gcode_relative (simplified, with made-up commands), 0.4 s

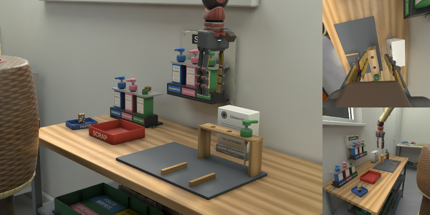R 727 -113 235, -1 1 -100, 99 13 -1, 55. Base. Camera -69 -1326 517, 44 87 -23, 89 -45 1

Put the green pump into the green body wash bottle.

G91 G1 X9.4 Y-95.0 Z1.6 A0.1 B-0.3 C18.8 S54.9
